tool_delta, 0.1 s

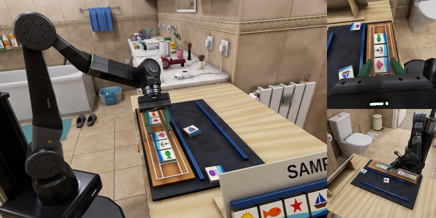R -37 370 577, 15 72 -67, -98 0 -21, 56. Base. Camera 430, -3 45 89, 100 6 0

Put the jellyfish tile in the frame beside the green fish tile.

R535486499499497501500 B500500500
